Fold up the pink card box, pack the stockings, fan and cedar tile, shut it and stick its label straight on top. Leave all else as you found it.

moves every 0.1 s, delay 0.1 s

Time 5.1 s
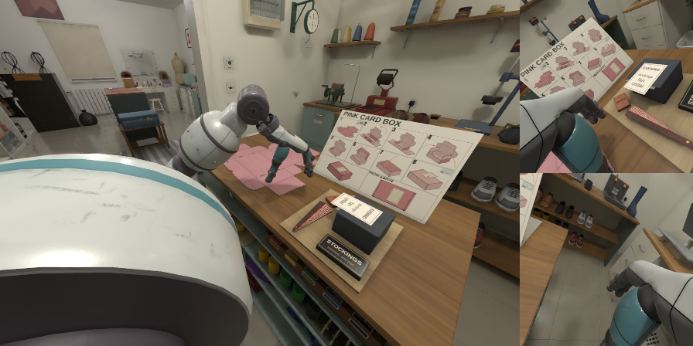C532 R621577269500600501596500529119t521486652i530630654m506630655e614544148 L524576372500600500404500472119t521513652i530370654m506370654e410593366 E574532

hold
E492501
E471503
E440507
E406511
E376514
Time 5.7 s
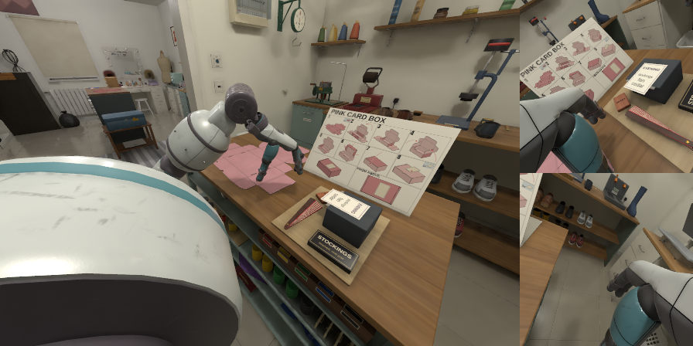C532 R617577280500600501593500538119t521486652i530630654m506630655e620543159 L511576374500600500407500463119t521513652i530370654m506370654e398592358 E568532

E355516
E344518
E344518
E355517
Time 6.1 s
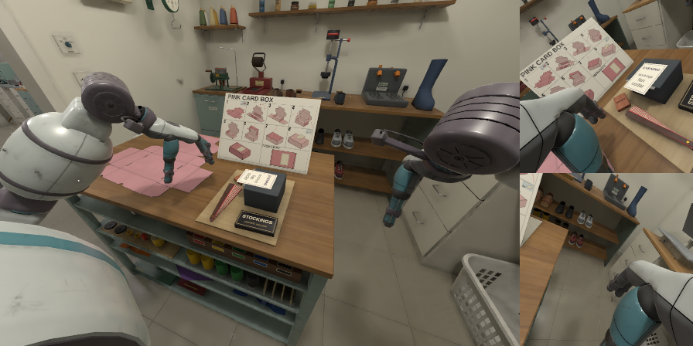C536 R573576334500600501560500580119t521486652i530630654m506630655e639542232 L434575359500600500440500420119t521513652i530370654m506370654e345591286 E537536

E377514
E408510
E444506
hold
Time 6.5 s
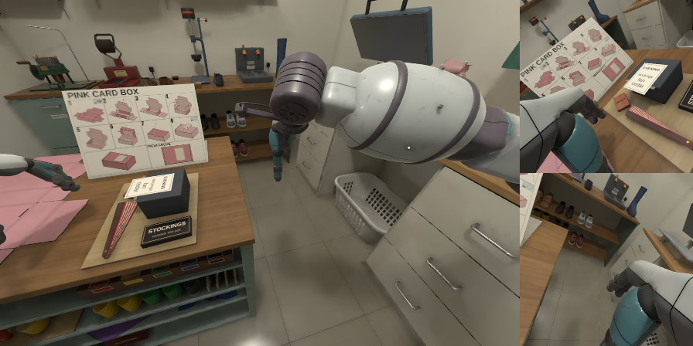C540 R507574358499600500509500600119t521486652i530630654m506630655e617541305 L376573305500600501491500400119t521513652i530370654m506370654e338590197 E506539

hold
hold
hold
hold
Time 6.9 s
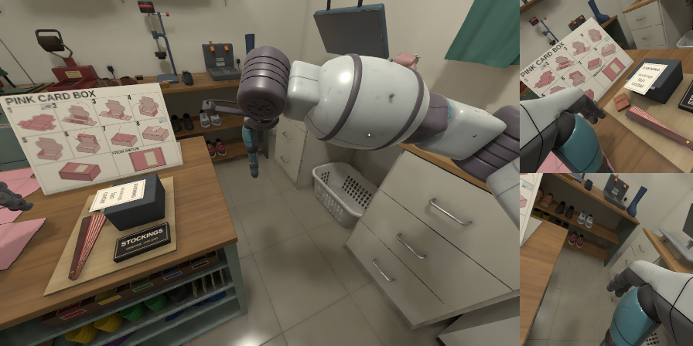C540 R495574358499600500499500600119t521486652i530630654m506630655e609541316 L369573293500600500500500400119t521513652i530370654m506370654e342590182 E500540

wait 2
R500495500e497511500 L500496500e500498502
R500488500e493519500 L500489500e501494503
R500481499e490518499 L500481500e501487504
R500476499e489511498 L500475500e500481504
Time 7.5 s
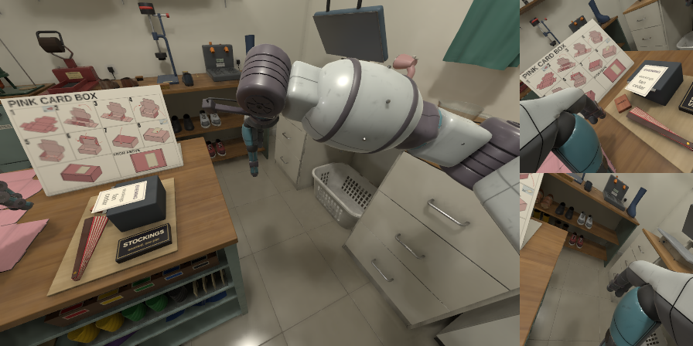C540 R495573358499600500499500600119t521486652i530630654m506630655e608547317 L369573294500600501500501400119t521513652i530370654m506370654e342592184 E500540

R500471499e487506498 L500470499e498477506
R500470500e487502498 L500470500501500500500e497477506
R500477500e490498498 L500476500e499480503
R500481500e492496498 L500480500500500500500e500482502
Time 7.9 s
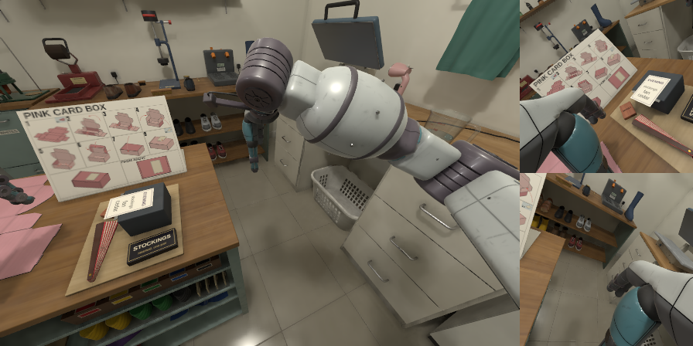C540 R495571361499600500499499600119t521486652i530630654m506630655e603560318 L369571296500600501500501400119t521513652i530370654m506370654e341593189 E500540

R499479500e491495497 L500479500e499481504
R500478501e491495497 L500478500e499481504
R500480500e491496497 L501479500e500481503
R500480500e490497496 L500480500e500481502
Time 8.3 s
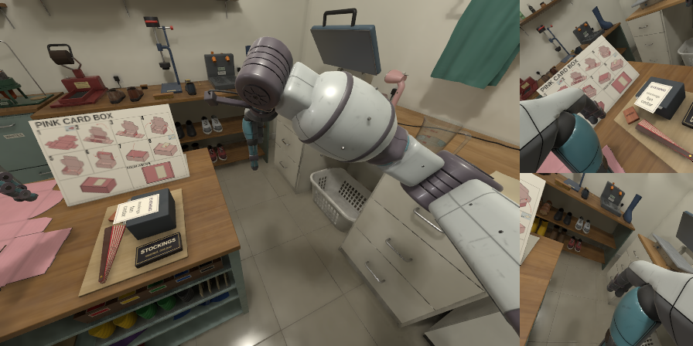C540 R495571363499600500499500600119t521486652i530630654m506630655e599567319 L369571298500600501500501400119t521513652i530370654m506370654e341594192 E500540

R500480500e488499496 L500480501e500481503
R500485500e488503495 L500483500e502484502
R499492500e487508494 L500489500e503489501
R500499500e489512495 L500497500499500500500e503496500
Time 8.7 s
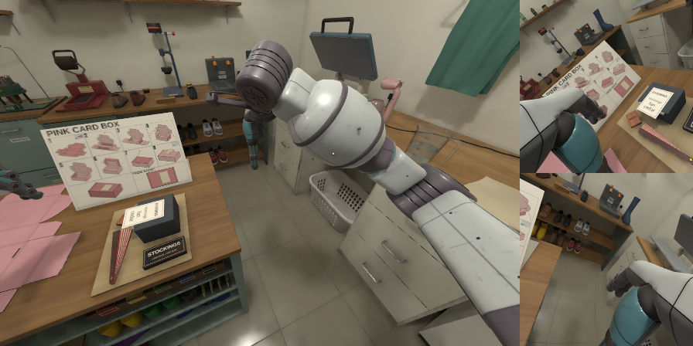C540 R495573365499600501499499600119t521486652i530630654m506630655e595575320 L369572301500600501500501400119t521513652i530370654m506370654e341595195 E500540

Re493510498
hold
hold
hold
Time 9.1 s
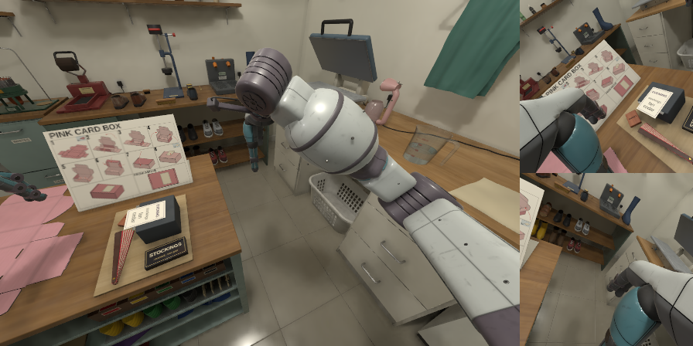C540 R495575365499600500499500600119t521486652i530630654m506630655e592580319 L369574301500600500500500400119t521513652i530370654m506370654e342596195 E500540

L500499500
B499502501
B497504502
B496507503
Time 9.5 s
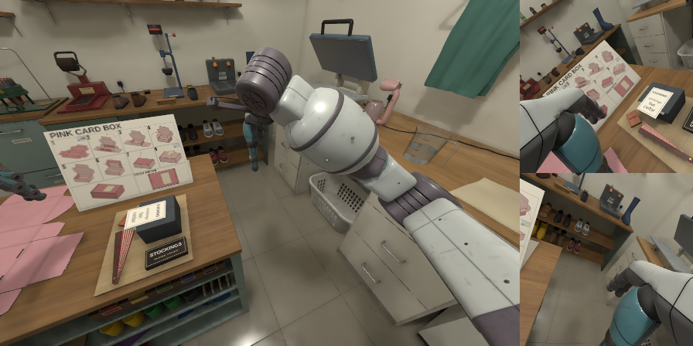C540 R495575365499600501499499600119t521486652i530630654m506630655e592580319 L369573301500600500500500400119t521513652i530370654m506370654e342595195 E500540

B494509503
B493512504
B491515506
B490517507
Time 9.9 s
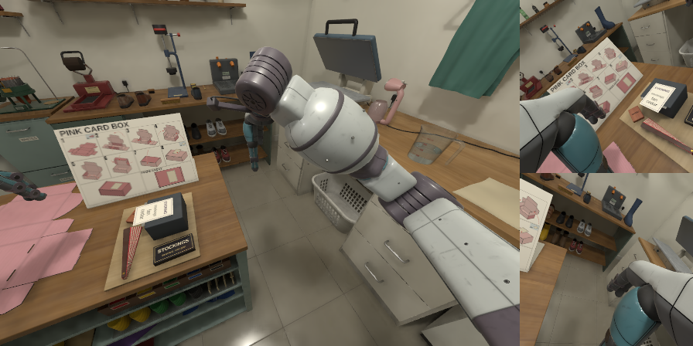C540 R495574365499600501499499600119t521486652i530630654m506630655e593580319 L369573301500600500500500400119t521513652i530370654m506370654e342595196 E500540

B488519508
B487521508
B485524509
B484526510
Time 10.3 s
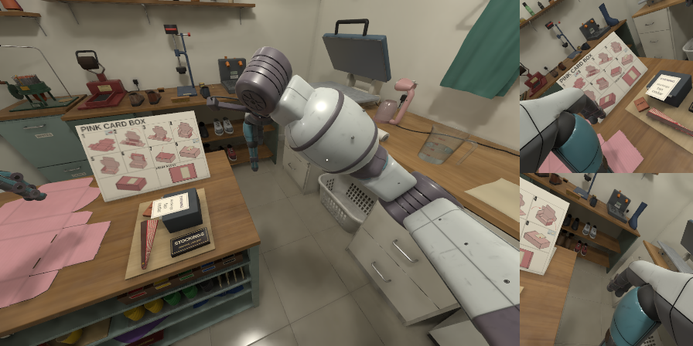C540 R495574365499600501499499600119t521486652i530630654m506630655e594580319 L369573301500600500500500400119t521513652i530370654m506370654e343595197 E500540

B483528511
B482530512
B480532512
B479533513
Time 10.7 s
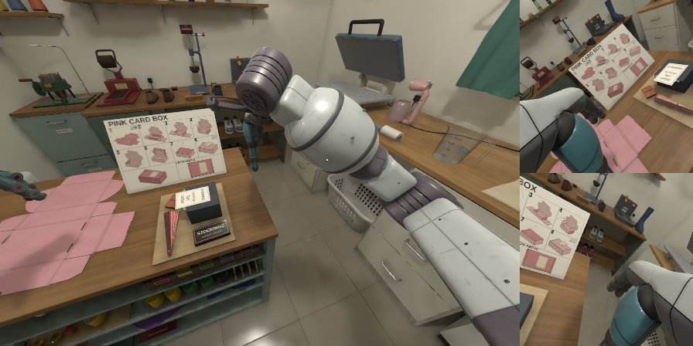C540 R495574365499600501499499600119t521486652i530630654m506630655e594580319 L369573301500600500500500400119t521513652i530370654m506370654e343595197 E500540

B478534514
B477536515
B476538515
B476539515
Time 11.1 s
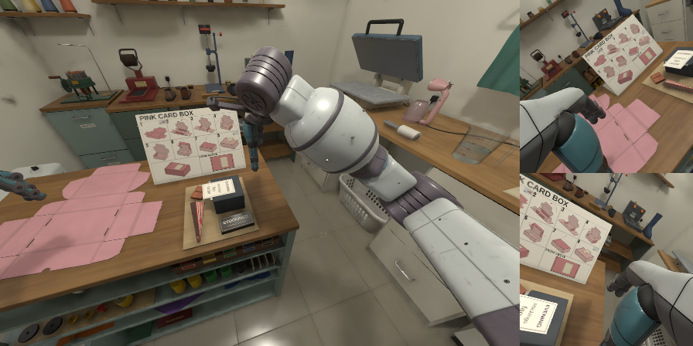C540 R495574365499600501499499600119t521486652i530630654m506630655e594580319 L369573301500600500500500400119t521513652i530370654m506370654e343595197 E500540

B476540515
B475540516
B474541516
B473542517
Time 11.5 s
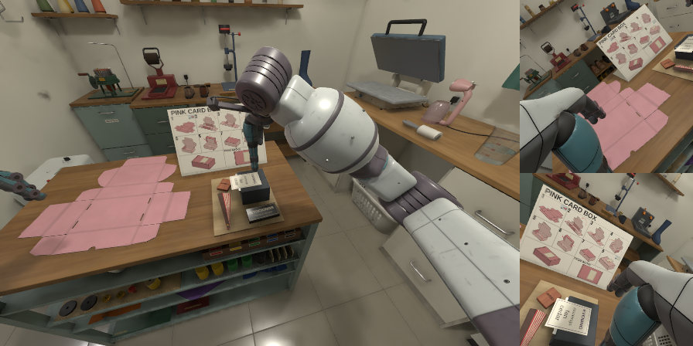C540 R495574365499600501499499600119t521486652i530630654m506630655e595580319 L369573301500600500500500400119t521513652i530370654m506370654e344595197 E500540

B473542517
B473542517
B474543517
B474543517
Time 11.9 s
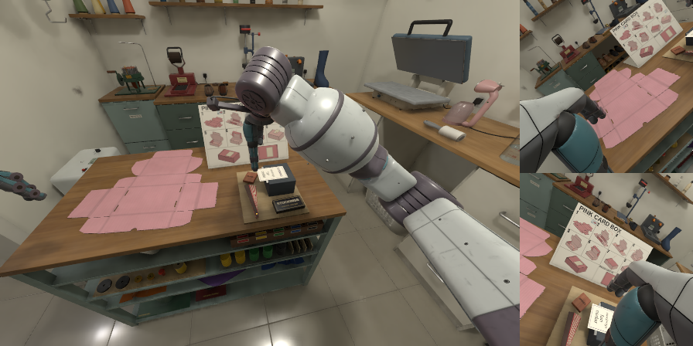C540 R495574365499600501499499600119t521486652i530630654m506630655e595580320 L369573301500600500500500400119t521513652i530370654m506370654e344595198 E500540

B474542517
B473542516
B474542516
B474541516
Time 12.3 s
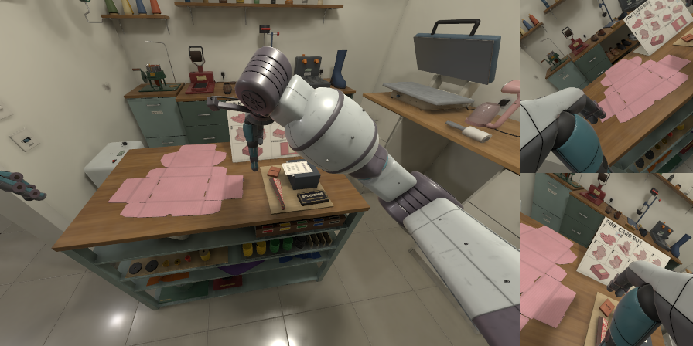C540 R495574365499600501499499600119t521486652i530630654m506630655e595580320 L369573301500600500500500400119t521513652i530370654m506370654e344595198 E500540

B475540516
B476539516
B477538515
B477536514
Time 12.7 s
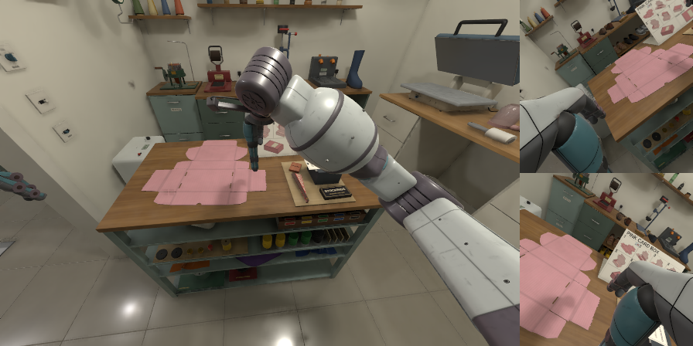C540 R495574365499600501499499600119t521486652i530630654m506630655e595580320 L369573301500600500500500400119t521513652i530370654m506370654e344595198 E500540

B478535514
B479533513
B480532513
B481530512
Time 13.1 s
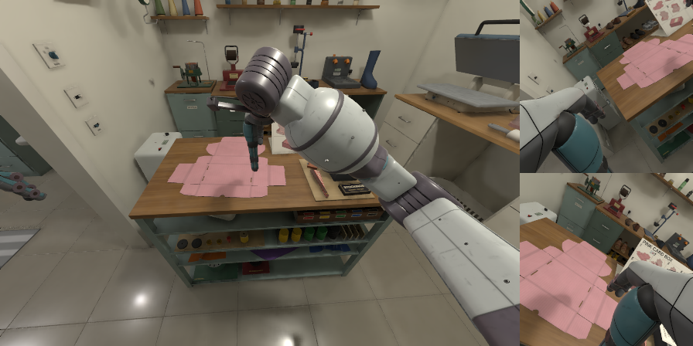C540 R495574365499600501499499600119t521486652i530630654m506630655e594580320 L369573301500600500500500400119t521513652i530370654m506370654e344595197 E500540

B482529511
B484526510
B485524509
B487522509
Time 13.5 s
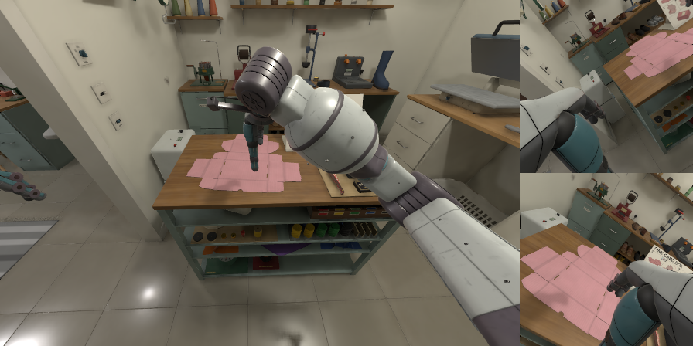C540 R495574366499600501499499600119t521486652i530630654m506630655e594580320 L369574301500600500500500400119t521513652i530370654m506370654e343595197 E500540

B488520508
B489518507
B490515506
B492513505
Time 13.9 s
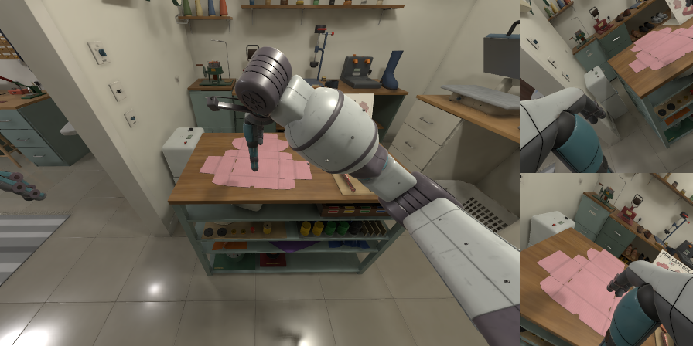C540 R495574365499600501499499600119t521486652i530630654m506630655e593580319 L369573301500600500500500400119t521513652i530370654m506370654e343595196 E500540

B494510504
B496507503
B497505502
hold
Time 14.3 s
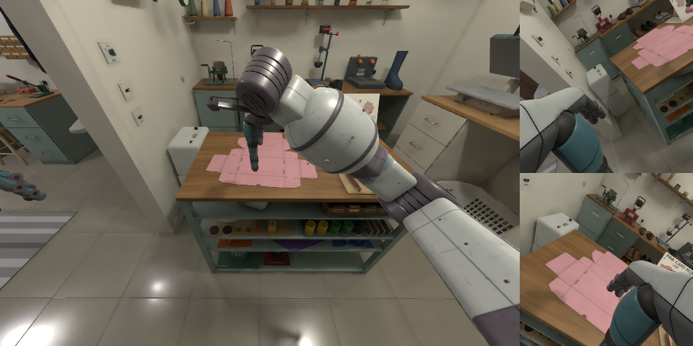C540 R495574365499600501499499600119t521486652i530630654m506630655e593580319 L369574301500600500500500400119t521513652i530370654m506370654e342595196 E500540

hold
hold
hold
hold
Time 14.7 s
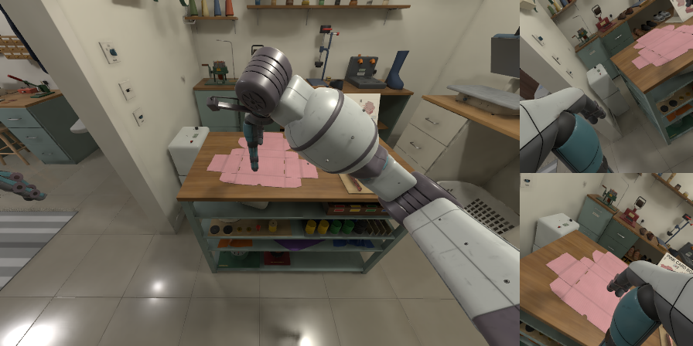C540 R495574365499600501499499600119t521486652i530630654m506630655e592580319 L369573301500600500500500400119t521513652i530370654m506370654e342595195 E500540

hold
hold
Rt511507502i501507497m500502500
Rt544534502i506522489m500518497
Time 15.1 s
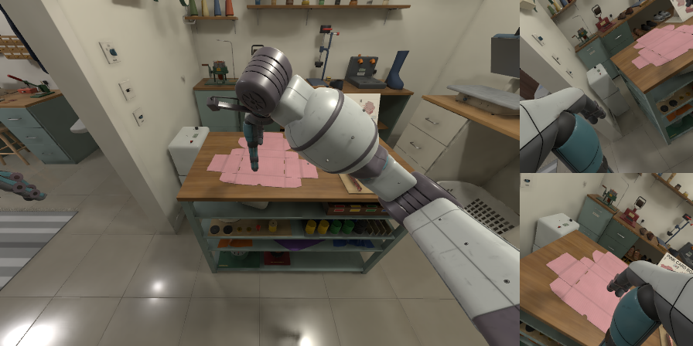C540 R495574365499600501499499600119t522487652i530630653m506630655e592580319 L369573301500600500500500400119t521513652i530370654m506370654e342595196 E500540

Rt567573484i512540474m501536489
Rt553602458i514539471m502549476
Rt521584456i511530472m502541473
Rt498548471
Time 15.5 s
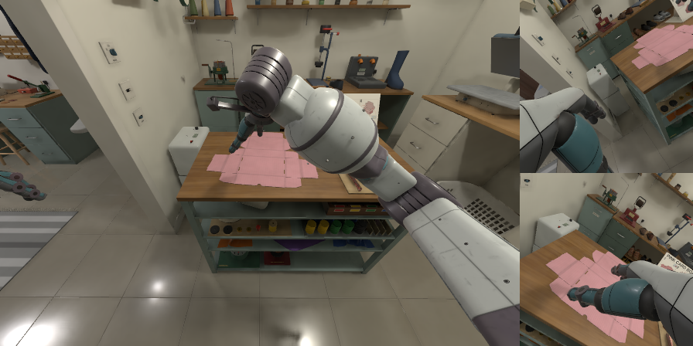C540 R495574365499600501499499600077t596576627i543670628m507678637e592580319 L369573301500600500500500400119t521513652i530370654m506370654e342595195 E500540

Rt495517489i502508490m500510489
Rt495506497
Rt498503498m500502497
Lt511493502i501493497m500497500
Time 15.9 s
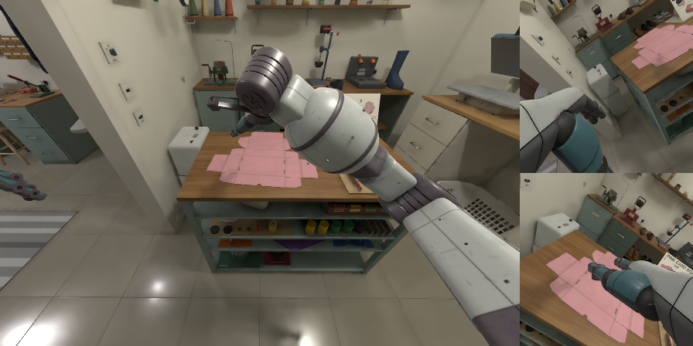C540 R495574365499600501499499600060t589607608i547680615m508693622e592580319 L369573301500600500500500400119t521513652i530370654m506370654e342595195 E500540

Rt500501499 Lt544466502i505483492m500483497
Lt567427484i511465479m501462488
Lt553398458i514458469m502453477
Lt521415456i511470475m502461474
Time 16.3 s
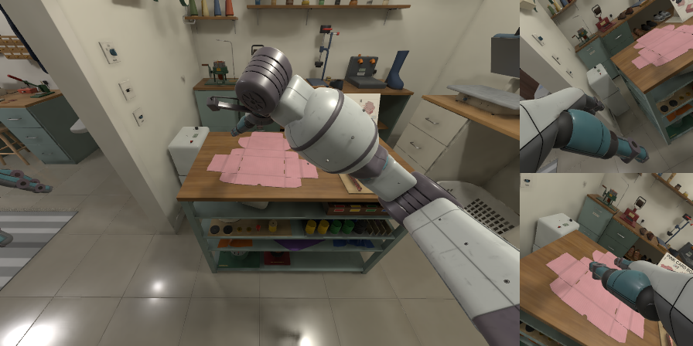C540 R495574365499600501499499600058t589608607i547681615m508692624e592580319 L369573301500600500500500400099t583461646i538345641m506339647e342595195 E500540

Lm501478482
Lt494484490i502492490m500490490
Lt495495498m500495494
R501500501 L501500501t498497498
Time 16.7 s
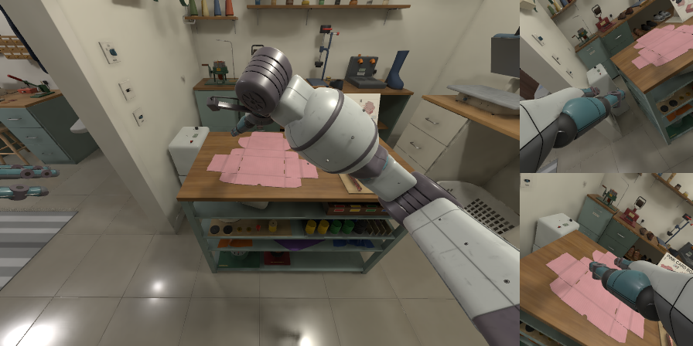C540 R495574365499600501499499600058t589608607i547681615m508692624e592580319 L369573301500600500500500400059t590395609i546322619m508308623e342595195 E500540

R515503509499497500500e524487495 L507503517499503500500
R533508519497493499500e549471488 L515506537498507501500
R547510527496491499500e556472482 L522507551497509502500
R551511529495491500500e547487479 L524508554497509502500
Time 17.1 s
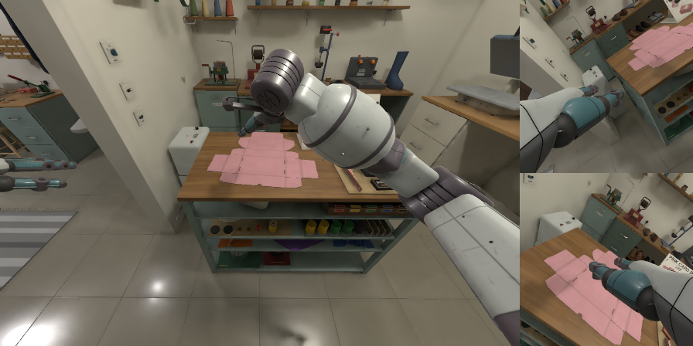C540 R503577370501600498493502600058t589608607i547681615m508692624e601575317 L373575311499600498494498400059t589392607i546319615m508306620e339590199 E500540

R549512528495491500500e537498479 L523508554498509501500
R547511527496490500500 L521508553499510501500
R542509524497491500500 L519507547499509500500
R537509521497493500500 L516506540499507500500
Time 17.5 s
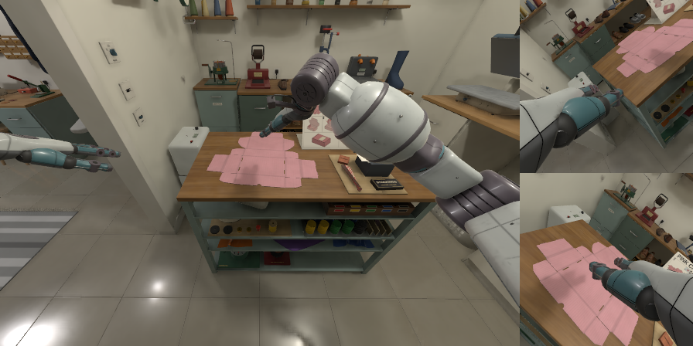C540 R522581381503600492479508597058t589608607i547681615m508692624e617571309 L382578332496600493481493402059t589392607i546319615m508306620e329563212 E500540

R533508519497494499500 L514505536500506500500
R532507518498494499500 L514505535500506500500
R532507518498494499500 L514506536500506500500e512429535
R533508519497494500500 L515506537499507500500e516441540
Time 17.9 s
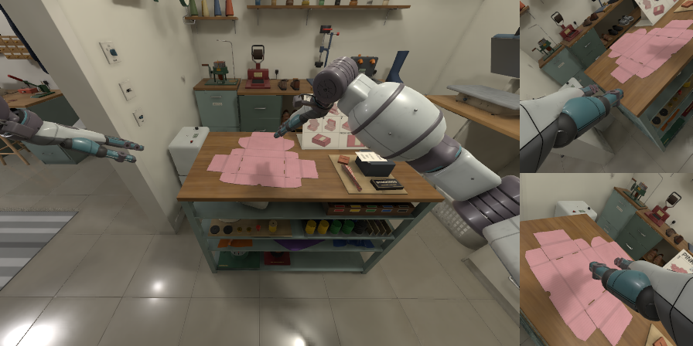C540 R538584390506599488470513594058t589608607i547681615m508692624e624571304 L388581349494599490471489405059t589392607i546319615m508306620e330520228 E500540

R537510522497493499500e507502494 L517507543499508500500
R542513525497492499500 L520507550499508501500
R543521525496491499500 L522508553498509501500
R541529524496492499500 L523508554498509501500
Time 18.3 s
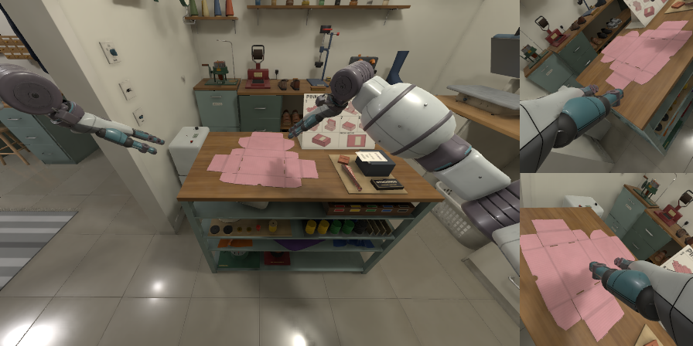C540 R552588398508598484461518590058t589608607i547681615m508692624e626571303 L395583365492599488462486409059t589392607i546319615m508306620e337504244 E500540

R536536521497493499500 L523509554498509501500
R531540518498494499500 L522509554499509501500
R528543516498494499500 L522512553499510501500
R528545516498494499500 L522517551498510501500
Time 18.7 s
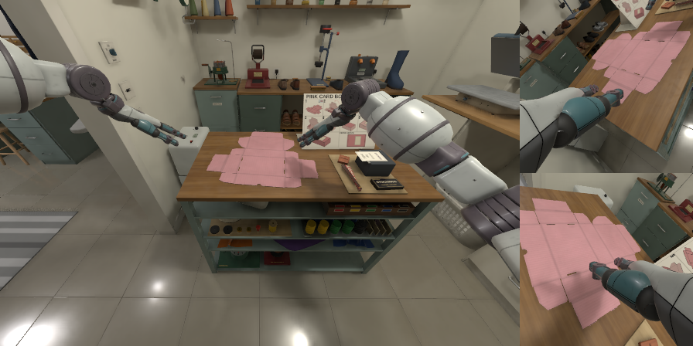C540 R566603407511597480452523585058t589608607i547681615m508692624e627574301 L404586386489598485451482415059t589392607i546319615m508306620e351497270 E500540

R528545516499494499500 L521525548498509501500
R527543515499495499500 L519532545499508500500
R518529510499497499500 L517537541499507500500
R507511504e500499501 L516539539499507501500
